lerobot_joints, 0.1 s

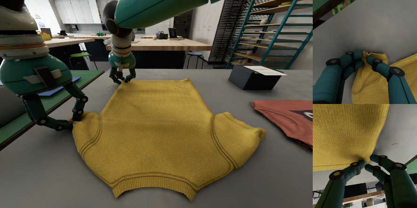R joints 102 10 -87 52 67 -52 -23, 636 144 21, 48 22 -85, -17 97 15, 3, tips 0 -7 146, 12 19 148, -12 7 147. L joints 89 73 -86 126 -101 71 42, 380 213 19, 1 0 -100, 84 -54 1, 5, tips 0 12 145, 12 -12 146, -12 -9 147. Torso joints 442. Base. Head 0 35. Camera 192 0 198, 82 0 -57, 0 -100 0
{"right_j1.pos": 101.8, "right_j2.pos": 9.9, "right_j3.pos": -87.3, "right_j4.pos": 51.7, "right_j5.pos": 66.7, "right_j6.pos": -51.8, "right_j7.pos": -22.8, "right_grip.pos": 2, "right_thumb_x.pos": 0.0, "right_thumb_y.pos": -6.9, "right_thumb_z.pos": 145.6, "right_index_x.pos": 11.5, "right_index_y.pos": 19.0, "right_index_z.pos": 148.0, "right_middle_x.pos": -11.5, "right_middle_y.pos": 6.6, "right_middle_z.pos": 146.9, "left_j1.pos": 88.5, "left_j2.pos": 73.0, "left_j3.pos": -85.5, "left_j4.pos": 126.3, "left_j5.pos": -100.8, "left_j6.pos": 71.2, "left_j7.pos": 42.1, "left_grip.pos": 4, "left_thumb_x.pos": 0.0, "left_thumb_y.pos": 12.0, "left_thumb_z.pos": 144.7, "left_index_x.pos": 11.5, "left_index_y.pos": -11.9, "left_index_z.pos": 146.4, "left_middle_x.pos": -11.5, "left_middle_y.pos": -9.2, "left_middle_z.pos": 146.7, "t1.pos": 442.2, "forward.pos": 0.0, "left.pos": 0.0, "turn_left.pos": 0.0, "pan.pos": 0.0, "tilt.pos": 35.0}

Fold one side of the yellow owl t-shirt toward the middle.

{"right_j1.pos": 101.7, "right_j2.pos": 9.8, "right_j3.pos": -87.6, "right_j4.pos": 51.2, "right_j5.pos": 66.6, "right_j6.pos": -52.2, "right_j7.pos": -23.2, "right_grip.pos": 0, "right_thumb_x.pos": 0.0, "right_thumb_y.pos": -1.9, "right_thumb_z.pos": 145.6, "right_index_x.pos": 11.5, "right_index_y.pos": 10.4, "right_index_z.pos": 147.0, "right_middle_x.pos": -11.5, "right_middle_y.pos": 0.5, "right_middle_z.pos": 146.9, "left_j1.pos": 88.5, "left_j2.pos": 72.6, "left_j3.pos": -85.7, "left_j4.pos": 125.7, "left_j5.pos": -100.5, "left_j6.pos": 71.4, "left_j7.pos": 41.9, "left_grip.pos": 0, "left_thumb_x.pos": 0.0, "left_thumb_y.pos": 9.0, "left_thumb_z.pos": 145.7, "left_index_x.pos": 11.5, "left_index_y.pos": -7.9, "left_index_z.pos": 146.4, "left_middle_x.pos": -11.5, "left_middle_y.pos": -4.2, "left_middle_z.pos": 146.7, "t1.pos": 441.5, "forward.pos": 0.1, "left.pos": -0.1, "turn_left.pos": 0.0, "pan.pos": 0.1, "tilt.pos": 35.0}
